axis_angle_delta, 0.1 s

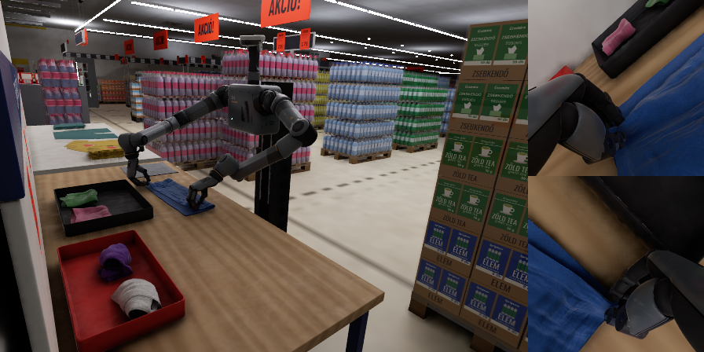R 581 -160 34, -71 -2 -70, 69 14 -71, 3, tips 17 39 123, 24 58 124, 6 58 124, -13 57 121. L 505 243 28, 20 -1 -98, -98 6 -20, 2, tips 16 -40 121, 25 -59 124, 6 -59 124, -13 -55 121. Base. Camera 1034 1366 537, -59 -75 -29, -79 61 4

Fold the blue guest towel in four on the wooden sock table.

right position: 0.0 -0.1 0.2; rotation: 0.38 -0.44 -0.81 0.1; gripper: 1.5; thumb: 0.0 -0.7 0.1; index: 0.0 0.3 0.1; middle: 0.0 0.4 0.1; ring: 0.0 0.4 0.0
left position: 0.3 0.0 0.0; rotation: 0.02 1.00 -0.01 1.1; gripper: 0.0; thumb: 0.2 -0.1 0.0; index: 0.0 0.2 0.0; middle: 0.0 0.0 -0.1; ring: 0.0 -0.3 0.0
base: 0.0 0.0 0.0
